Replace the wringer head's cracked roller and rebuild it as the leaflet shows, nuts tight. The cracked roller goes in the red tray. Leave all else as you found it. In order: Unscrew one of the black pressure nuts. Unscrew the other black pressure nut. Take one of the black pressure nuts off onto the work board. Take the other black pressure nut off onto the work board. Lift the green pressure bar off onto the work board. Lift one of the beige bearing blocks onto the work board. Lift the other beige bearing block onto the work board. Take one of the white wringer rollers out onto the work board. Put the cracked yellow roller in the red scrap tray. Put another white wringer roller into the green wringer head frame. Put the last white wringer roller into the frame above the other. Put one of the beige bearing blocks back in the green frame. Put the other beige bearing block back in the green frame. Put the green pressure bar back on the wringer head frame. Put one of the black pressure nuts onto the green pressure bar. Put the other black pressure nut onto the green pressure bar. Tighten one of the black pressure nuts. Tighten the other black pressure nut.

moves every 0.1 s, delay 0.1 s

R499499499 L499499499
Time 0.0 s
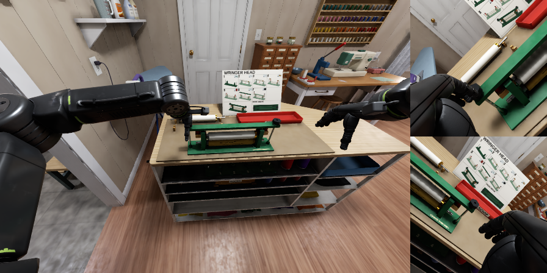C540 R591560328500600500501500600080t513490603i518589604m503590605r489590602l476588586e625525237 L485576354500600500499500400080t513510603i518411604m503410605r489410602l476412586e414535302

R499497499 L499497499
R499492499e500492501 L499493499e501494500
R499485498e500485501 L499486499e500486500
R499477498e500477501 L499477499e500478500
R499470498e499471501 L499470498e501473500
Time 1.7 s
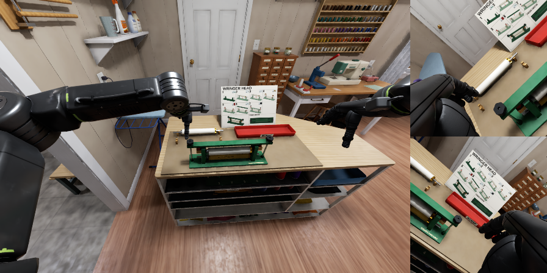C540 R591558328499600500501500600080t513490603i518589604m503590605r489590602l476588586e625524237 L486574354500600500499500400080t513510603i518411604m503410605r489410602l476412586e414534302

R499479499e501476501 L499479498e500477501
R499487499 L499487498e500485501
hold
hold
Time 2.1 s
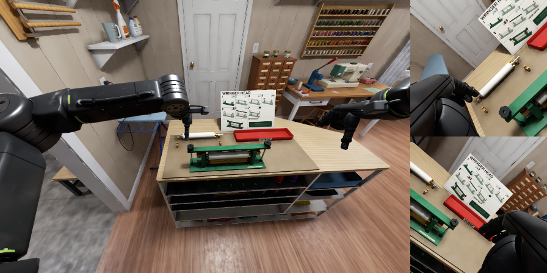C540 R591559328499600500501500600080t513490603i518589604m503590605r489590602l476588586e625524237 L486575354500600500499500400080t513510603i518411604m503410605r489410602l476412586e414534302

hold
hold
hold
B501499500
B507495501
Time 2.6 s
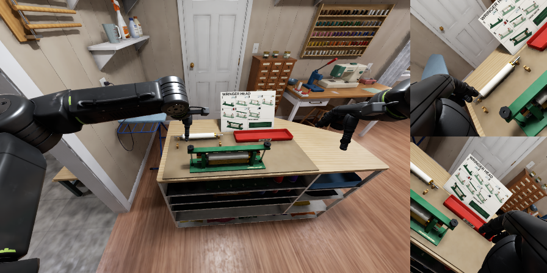C540 R591560328499600500501500600080t513490603i518589604m503590605r489590602l476588586e625525237 L486576354500600500499500400080t513510603i518411604m503410605r489410602l476412586e414535302

B516488503
B526479506
B536472508
B544466509
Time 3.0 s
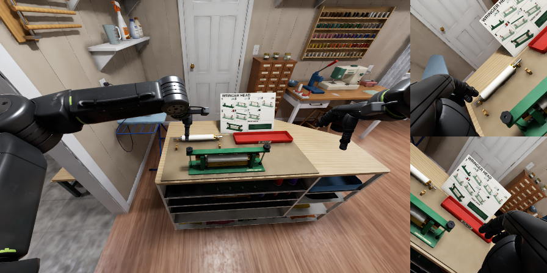C540 R591559328500600500501500600080t513490603i518589604m503590605r489590602l476588586e628525242 L486576355500600500499500400080t513510603i518411604m503410605r489410602l476412586e417536306

R503501502 B549462509
B551460510
B552460511
B551461511
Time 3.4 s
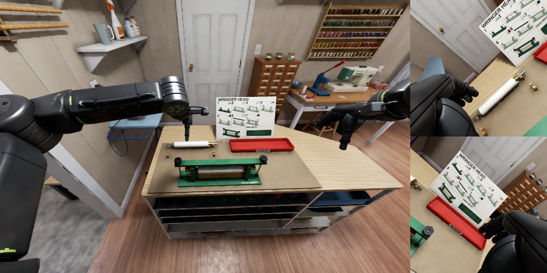C540 R591560328499600500501500600080t513490603i518589604m503590605r489590602l476588586e625525237 L486576354500600500499500400080t513510603i518411604m503410605r489410602l476412586e414535302

B548463510
B542467508
B533474507
B524481505
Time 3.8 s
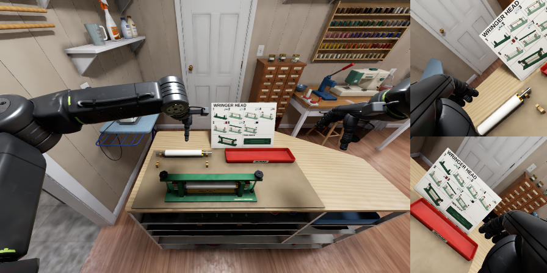C540 R591560327499600500501500600080t513490603i518589604m503590605r489590602l476588586e625525236 L485576354500600500499500400080t513510603i518411604m503410605r489410602l476412586e413535301

B514489503
hold
hold
hold
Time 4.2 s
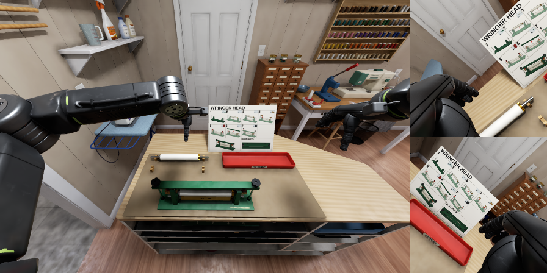C540 R590560327499600500501500600080t513490603i518589604m503590605r489590602l476588586e624525236 L485576353500600500499500400080t513510603i518411604m503410605r489410602l476412586e412535300

hold
hold
hold
hold
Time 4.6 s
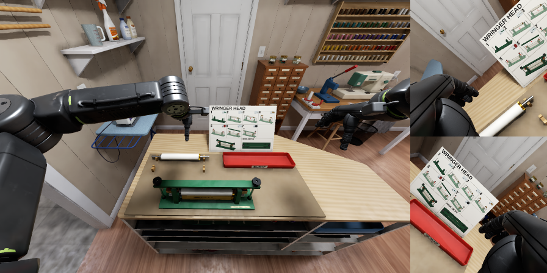C540 R591560328499600500501500600080t513490603i518589604m503590605r489590602l476588586e626525238 L486576354500600500499500400080t513510603i518411604m503410605r489410602l476412586e414535302

hold
hold
hold
hold
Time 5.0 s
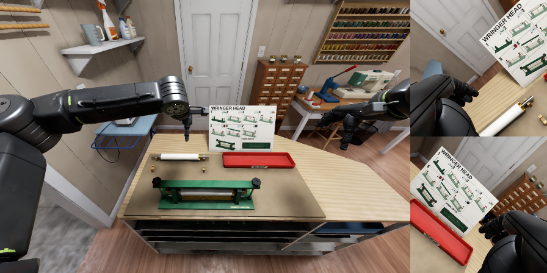C540 R591560328499600500501500600080t513490603i518589604m503590605r489590602l476588586e625525237 L486576354500600500499500400080t513510603i518411604m503410605r489410602l476412586e414535302

hold
hold
Lr500506501l500501500
Li501500500m501500500r500528499l501515506
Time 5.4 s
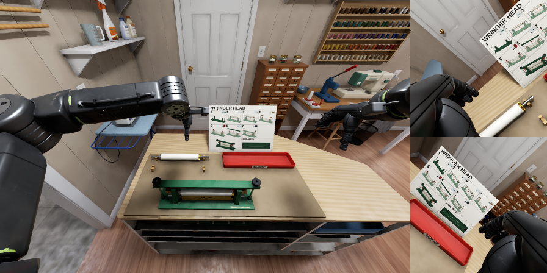C540 R591560328499600500501500600080t513490603i518589604m503590605r489590602l476588586e625525237 L486576354500600500499500400080t513510603i518411604m503410605r489410602l476412586e414535302

Li502500500r501551479l504541500
Lm502500500r502546457l506552478
Lr500525460l504535462
Lr501504476l502512468
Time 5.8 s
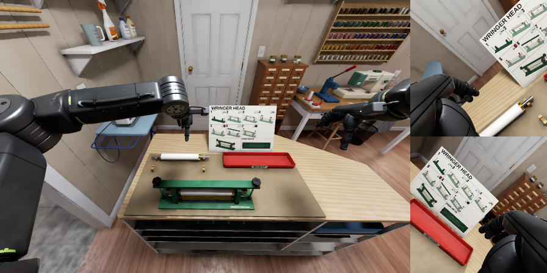C540 R591560328499600500501500600080t513490603i518589604m503590605r489590602l476588586e625525237 L486576354500600500499500400080t513510603i519411604m505410605r491462580l481456584e414535302

Ll500499485
Ll500500495
Lr500500499l500500498
Rr500495501l500499500
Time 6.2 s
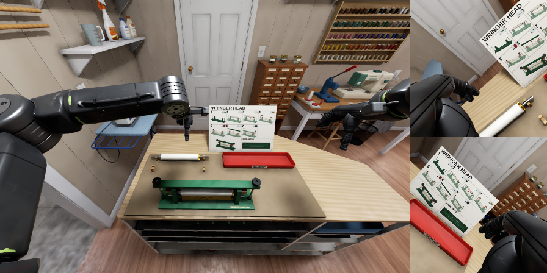C540 R591560328499600500501500600080t513490603i518589604m503590605r489590602l476588586e625525237 L486576354500600500499500400080t513511603i520411604m506410605r492466556l482467552e414535302

Ri501500500m501500500r500472498l501485506 Ll501500499
Ri502500500m502500500r501448478l504459500
Rr502455460l506448478 Ll500500499
Rr500477459l504465462
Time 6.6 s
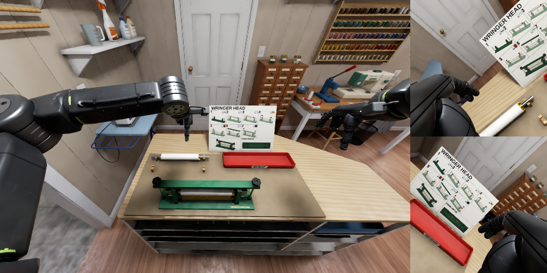C540 R591560328499600500501500600080t513490603i519589604m504590605r491557598l478568592e625525237 L486576354500600500499500400080t513511603i520411604m506410605r492466556l482467551e414535302

Rr501495479l502488468
Rr500499492l500501485
Rr501500496l500500495
Rl500500498
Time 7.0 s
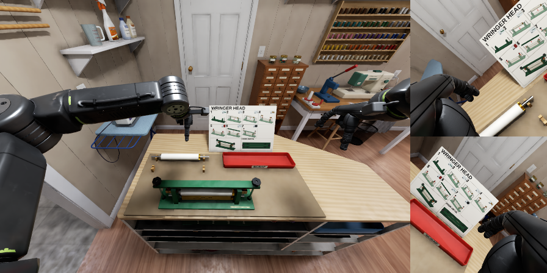C540 R591560328499600500501500600080t513489603i520589604m505590605r491533558l482533552e625525237 L486576354500600500499500400080t513511603i520411604m506410605r492466556l482467550e414535302

R500501498500501501500
R503504497500503503500l500500499
R506508495499506505500e504510496
R508512494499508508500e505514494
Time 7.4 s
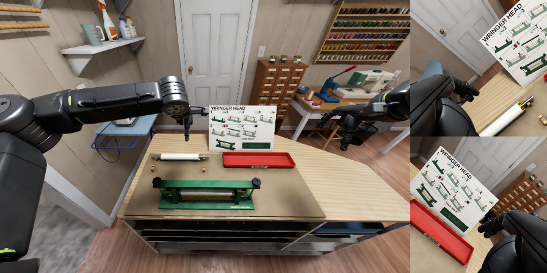C540 R592561327497600500503500600080t513489603i520589604m505590605r492534556l482533551e626526237 L486576354500600500499500400080t513511603i520411604m506410605r492466556l482467550e414535302

R508517493498510511500e506518493
R506522493498512513500e508526494
R501528494497513516500e508531497
R494532496496512517500e508537502
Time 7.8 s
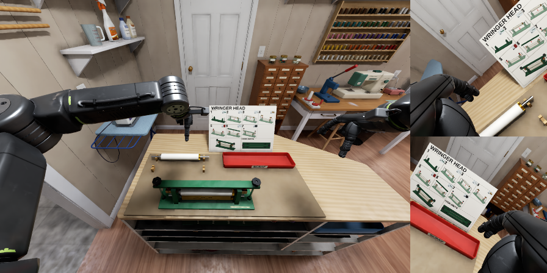C540 R594567326485599499514503599080t513489603i520589604m505590605r492534556l482533551e628532235 L486576354500600500499500400080t513511603i520411604m506410605r492466556l482467550e414535302

R485536498494511519500e507541508
R474537501493509519500e506543516
R462537504492507519500
R450535507491505518500e500541534 Le501502500
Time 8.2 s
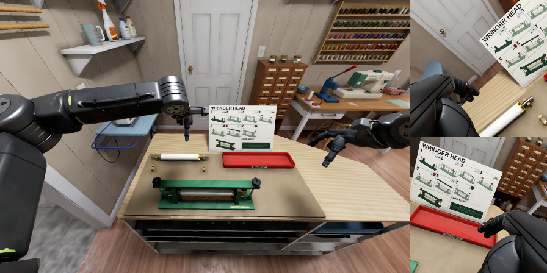C540 R588578326463593496525514596080t513489603i520589604m505590605r492534556l482533551e630544236 L486576354500600500499500400080t513511603i520411604m506410605r492466556l482467550e414535302

R440531508490502515500e496535542 Le501502501
R432526508490500511500e492526551
R428522505490497506500e488513556
R429519502491497502500e485501556
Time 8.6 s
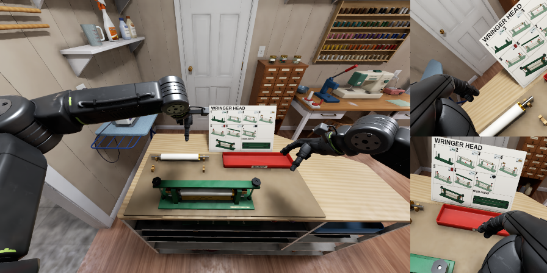C540 R569588328448584487524529593080t513489603i520589604m505590605r492534556l482533551e629556248 L485576354500600500499500400080t513511603i520411604m506410605r492466556l482467550e414536302

R435516498492496497500e482491555
R444514495494497492500e480480553
R456512494496498488500e477470548 Le500499500
R468511494497500484500e476462542
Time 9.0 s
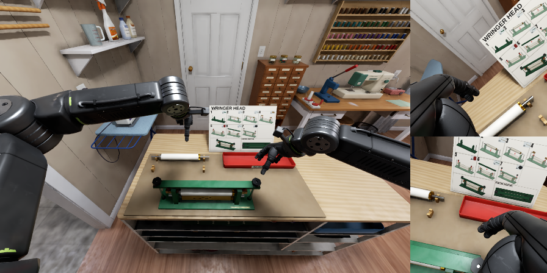C540 R548594328452585477521537591080t513489603i520589604m505590605r492534556l482533551e624555266 L486576354500600500499500400080t513511603i520411604m506410605r492466556l482467550e414536302

R482510495499502482500e475455534
R495508497501504480500e476453526
R506505499503506480500e477452518
R514502500504507481500e478455512
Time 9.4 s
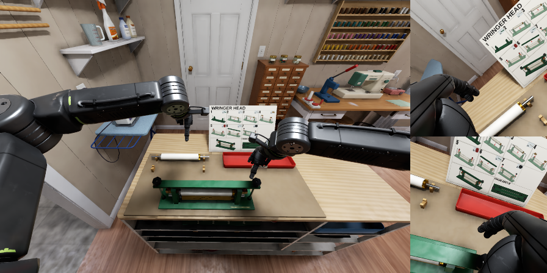C540 R543598327469592477530533590080t513489603i520589604m505590605r492534556l482533551e617542278 L486576354500600500499500400080t513511603i520411604m506410605r492466556l482467550e414535302

R519499501505508482500e480458507
R521497502505508484500e482463503
R520496503504507487500e485469501
R517495502503505490500e488477500
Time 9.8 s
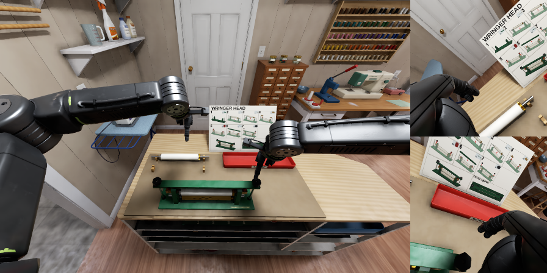C540 R549598327484597483542522588080t513489603i520589604m505590605r492534556l482533551e610528280 L486576354500600500499500400080t513511603i520411604m506410605r492466556l482467550e414535302

R511496501502503493500e492484500
R506497500502502496500
hold
hold
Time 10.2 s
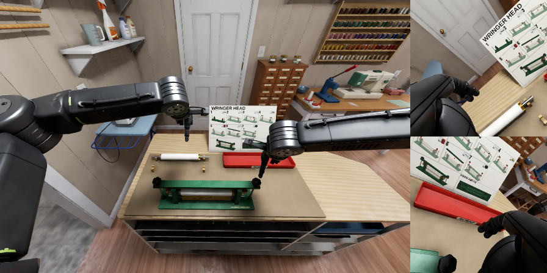C540 R554597329492599487548515586080t513489603i520589604m505590605r492534556l482533551e608521280 L486576354500600500499500400080t513511603i520411604m506410605r492466556l482467550e414535302

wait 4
R499499497
hold
hold
hold
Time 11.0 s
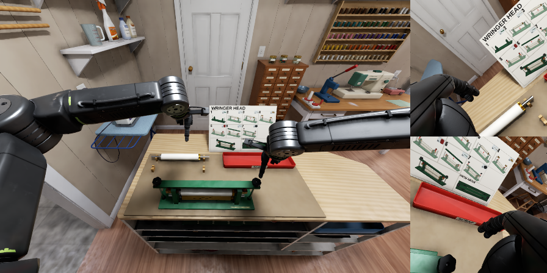C540 R554597328493599487548515586080t513489603i520589604m505590605r492534556l482533551e608521280 L486576354500600500499500400080t513511603i520411604m506410605r492466556l482467550e414535302

hold
R500502499500501500500t500504501i500493501m500496500 L491508493499508500500t500496501i500507501m500504500e487497492
R500504499500502500500t500510501i500487501m500490500 L482518486497516500500t500490501i500513501m500510500e474497484
R499506499500503500500t500511501i500487500m500488500 L470529478495526501500t500489501i500513500m500512500e460505476
R498507499500504500500t500506500i500496500m500489500 L462536473494533501500t500494500i500504500m500511500e453518471
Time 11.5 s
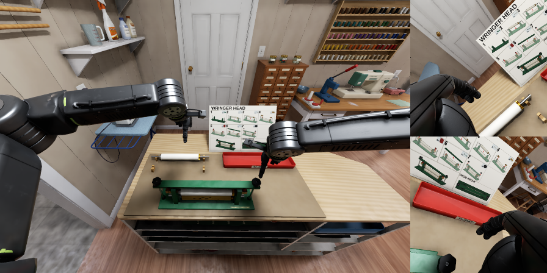C540 R554598328492599487549515586076t513494604i520581605m505585605r492534556l482533550e607521280 L483578352499600499492499400076t513506604i520419605m506415605r492466556l482467550e411535300

R498510499500505500500t500505500i500498500m500495500 L458541470493537501500t500495500i500502500m500505500e451526467
R499512499500506500500t500504500i500497500m500499500 L457543470493539502500t500496500i500503500m500501500e457527467
R500514499500508500500t500516500i500491500m500494499r500500498l501500498 L460542471494543503500t500485500i500509500m500506499r500500498l501500498e462526467
R501515499500510500500t500503500i500499500m500498500r499500500l501500500 L463540472495547503500t500497500i500501500m500502500r500500499l501500500e469523470
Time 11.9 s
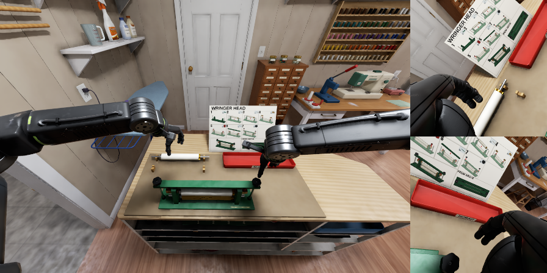C540 R554601328492599487554515583059t513503605i520574605m505575605r492534556l482533551e607522282 L471591344496600493455492411059t513497605i520426605m505425605r492466556l482467550e396541290

R501515499500512500500t500498500i500503500m500500501 L469533476496554503500t500502500i500497500m500500501
R501514499500513500500m500502501r500500501 L475526480498560502500i500496500m500498501r500500501l500500501
R500512499500513500500m500501500 L482519485499564501500m500499500
R501511499500514500500 L486515488499566500500e507513509
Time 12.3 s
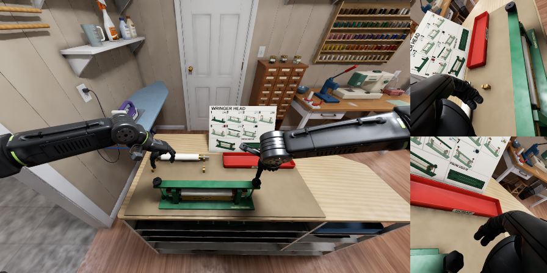C540 R554606328490599488562515577054t513506605i520573605m505574606r491534555l482533550e604524286 L461602336488599492419486443054t513494605i520427605m505427606r492466555l482467550e388548282

R501509499500514500500e488502510 L488512489499566500500e512508516
R501509499500515500500e485497510 L489511490500566500500e516504520
R500507498500516500500e482492511 L490510490500566500500e522493523
R500506498500516499500e483494510 L490510490499567500500e525480527
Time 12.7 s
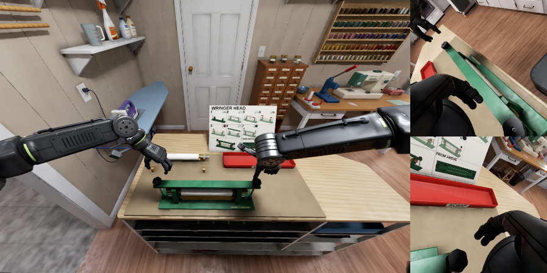C540 R554609328488599490575516564056t513505605i520574605m505574605r492534555l482533550e601525289 L455608332485599503403485521056t513495605i520426605m505426605r492466556l482467550e390551285

R500505498500516499500e486498510 L490509491499567500500e530469527
R501505499500515500500e490502508 L490508492499563500500e532466525
R501503499500511500500 L493505494499545500500e526472518
L495502496499525501500e516483510
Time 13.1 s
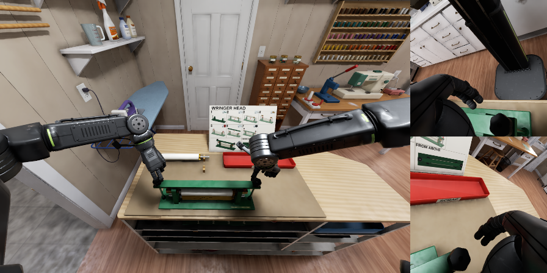C540 R554611328487599492584515552056t513505605i520574605m505574605r492534555l482533550e596523292 L453611330491599512437485576057t513495605i520426605m505426605r492466556l482467550e398544292

Le508493505
L499499498500503501500
hold
R500500499
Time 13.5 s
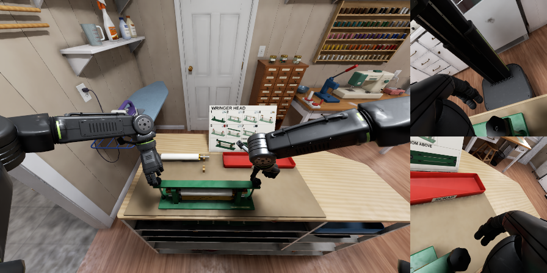C540 R554612328487599493588515545056t513505605i520574605m505574605r492534555l482533550e595523292 L451612329495599513462486592057t513495605i520426605m505426605r492466556l482467550e401539294

hold
hold
R501500499 L501499498
R501500499
L501499498
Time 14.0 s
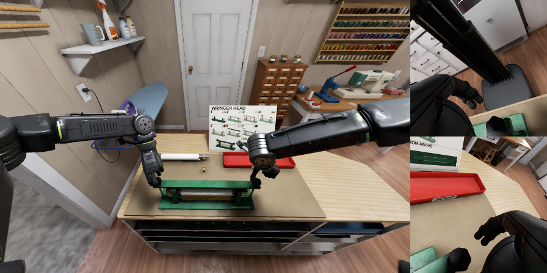C540 R554612328487599493588515545056t513505605i520574605m505574605r492534555l482533550e595524293 L451612329494599513463485592057t513495605i520426605m505426605r492466556l482467550e402539294

hold
hold
R501506499500513500500t500504500i500495500m500495500e487497507 L501507500500496500500t500496500i500505500m500505500
R502513499501526500500e482500512 L502515501501492500500
R503520500501535500500t500504500i500495500m500495500e478507517 L502522502501490500500t500496500i500505500m500505500
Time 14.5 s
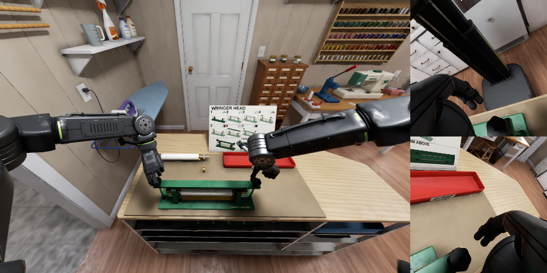C540 R554613328486599493591515540052t513507605i520572605m505571605r492534555l482533550e594524293 L451613329494599513461485591052t513494605i520429605m505429605r492466556l482467550e401540295

R502522500501535500500t500504500i500495500m500495500e479511517 L502523503501490500500t500496500i500505500m500505500
R502521500500527500500t500504500i500495500m500495500e481508514 L501521501t500496500i500505500m500505500
R502518499500517500500t500504500i500495500m500495500e485505510 L501517500500496500500t500496500i500505500m500505500
R501513499t500504500i500495500m500495500e489504507 L501512498t500496500i500505500m500505500
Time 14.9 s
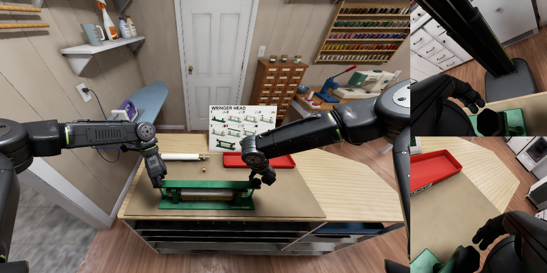C540 R555620329485599499599515505041t513511605i520565605m505565605r492534555l482533550e588525298 L452620330492599513452485587041t513489605i520435605m505435605r492466556l482467550e402543295

R501509498t500504500i500495500m500495500 L501508498t500496500i500505500m500505500
Rt500504500i500495500m500495500 L500504499t500496500i500505500m500505500
R500502499t500505500i500495500m500494500 Lt500495500i501500500m500500499
Rt500506499i500497499m500497499 L500501500t500498500i500499500m500499500
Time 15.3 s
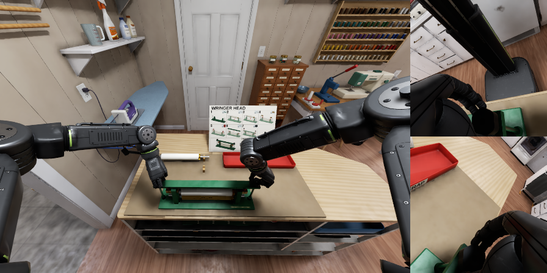C540 R555623329485599500599515500032t513515605i520560606m505560606r492534555l482533550e585526300 L452623330492599513452485586033t513485605i520439606m505440606r492466556l482467550e402545296

Rt501519495i499492497m500492496r500500498l500500498 Lt501488497i499508498m500508498r500500499l500500499
Rt503532489i498486496m499486494 Lt502475492i498516496m499515495r500500497l500500498
Rt504534487i498483495m499484493r500500497l501500498 Lt503467487i498520494m499519493l501500498
Rt503526492i499487497m500487496l501500498 Lr500500497l501500498
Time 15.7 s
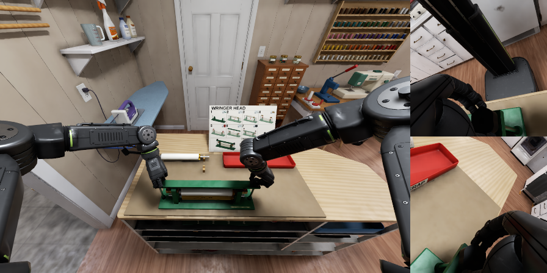C540 R555623329485599500599515501029t512518604i520559605m505559605r492534554l482533549e585527300 L452623330493599513452485586029t513482604i520440605m505440605r492466554l482467549e403545296

Ri499486496m500487495r500500498 Lt504467487i498519494m500518493l501500498
R501500499500497500500t504531488i498484495m500485494r500500498l500500498 L500499499501497500500i497519494r500500498
R500500500500492500500t504530489i498485496r500500498l500500498 L500499499501492500500t503474492i497515496m499514495r500500498l500500498
R500500500500485500500t504523493i498489497m500489496r500500498l500500498 L500499499501485500500t503476493i498514497m499513496r500500498
R500500500500480500500t504527491i498487496m500488495r500500498l500500498 L500500500500479500500t504475492i498515496m499514495r500500498l500500498
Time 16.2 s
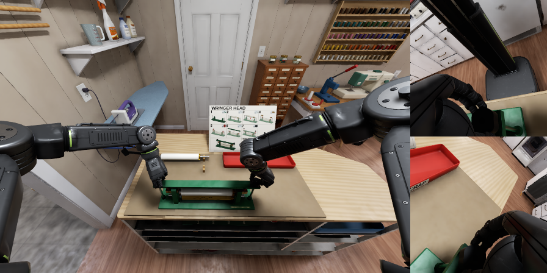C540 R555623329485599499599515504028t512518604i520559605m505558605r492534551l483533546e585526300 L452623330492599513449485585028t512482604i520441605m506441605r492467551l483467546e402545296

R500500500500474501500t503530489i498484496m500486495r500501498l500501498 L501500500500474500500t506471490i498516495m499516494r500499498l500499498
R500500501500470501500t501533487i499482495m500485494 L501500501500470500500t506467487i497517494m499518493
R500500501500465501500t499532487e517502492 L501500501501465500500t509466486i497517494m499519492r500499499
R499500502500461500500i499481494r499501499l500501499e526509489 L501499501501461500500r500499499l500499499e481502484
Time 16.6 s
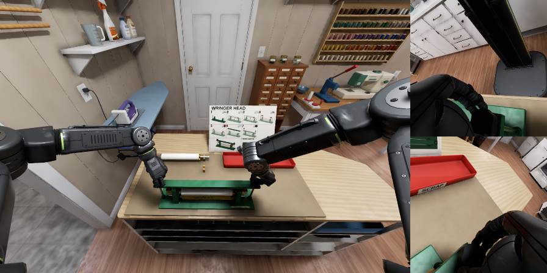C540 R555623329486599496596515524028t517518604i518560605m504557604r492534549l482533544e587526299 L452623330490599511432485572028t509482604i521442605m505440605r492466549l482467544e399546294

R499500502500456500500t495532487m501487495e537519485 L501499502501456500500t513467486
R498500502501451501500e543525480 L501499502500452500500e480504478
R498500502501445501500e550532472 L500499502501447500500t513466486i496517494r499499499l500499500
R497500500500439501500e554540464 L500500500501441500500e478504476
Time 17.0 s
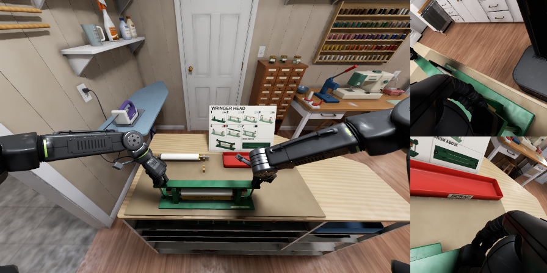C540 R555624329490599489572515568028t515518604i519560605m505558605r491535547l482534543e597530295 L452624331485599504406484529028t511482604i522442605m505441605r492465548l482465543e393546288

R498499499500434501500t501533487i499484495r500501499l500501500e554545458 L499499499501437500500e481505475
R498499498500431501500e548545456 L499499498500435499500t503466487i496520494m500516494e484507478
R499499498501429501500e537534460 L499499498500434499500e488508483
R500500498501429501500e524522470 L499499498501434499500
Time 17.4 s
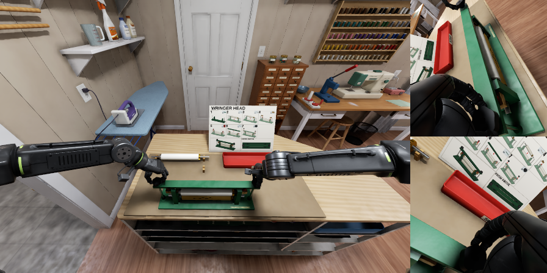C540 R554624329499599484510517598028t510518604i520559605m505559605r491536547l482535543e613543282 L452624330485599494409484463028t516482604i520441605m504442605r491464547l482465543e386547280

R500500498501428501500 L499500499501433500500
R500500498501429501500t505532487m499484493 L499500499501433500500
R500500498501429501500 L500500499501433501500
R500500498500430501500 L500499499501434501500t502467486m501517493e517506523
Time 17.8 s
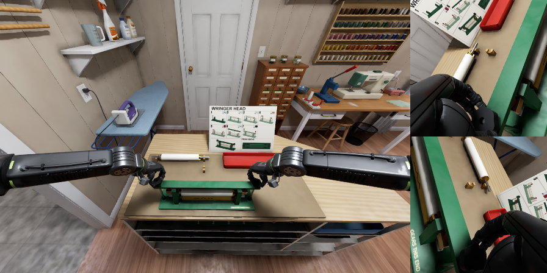C540 R555624329511599488436517575028t510518604i520559605m505559605r491536547l482535543e620548275 L452624330494599485458484411028t515482605i519440605m503442605r491464547l481465543e385550278

R500500498500429501500 L500500498501434501500e525499531
R500500497499429501500t505532488i498483495m500484494 L501500498500434501500e532484537
R501500497499428501500 L501500498500434501500e542470541
R501500497499429501500 L501500498499433502500e551460542
